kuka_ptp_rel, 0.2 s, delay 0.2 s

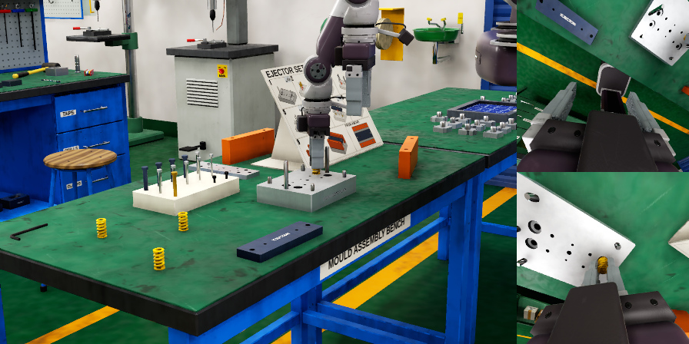R joints -16 68 19 66 0 27 -5, 510 -64 68, 1 0 -100, 36 -93 0, 19. L joints 1 18 26 117 0 19 -1, 368 194 252, 0 0 -100, 0 -100 0, 94. Torso joints 899. Base. Camera 128 1635 487, 29 -93 -25, -96 -29 -2

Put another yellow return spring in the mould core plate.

R: PTP_REL {A1 0.21, A2 -5.27, A3 0.64, A4 3.87, A5 0.01, A6 0.71, A7 -0.22}
R: GRIP(33.8)
L: PTP_REL {A1 2.67, A2 8.03, A3 1.12, A4 -6.64, A5 -0.28, A6 -2.82, A7 -2.91}
L: GRIP(31.6)
